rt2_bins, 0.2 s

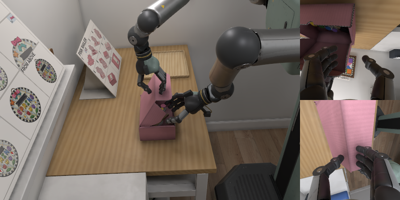R 591 18 214, -21 5 -98, -98 4 21, 30, tips 0 -25 145, 23 24 147, 0 23 147, -23 23 146. L 534 102 153, 79 -19 -59, 17 98 -8, 63, tips 0 41 145, 23 -40 147, 0 -39 147, -23 -39 146. Base. Camera 573 989 890, 3 -80 -60, -100 0 -6

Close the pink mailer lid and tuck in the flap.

0 128 129 128 128 128 128 195 128 128 128 128 128 128 128 128 128 128 128 128 129 143 133 128 145 107 127 128 128 128 128 128 128 128 128 128 128 128 128 128 128 128
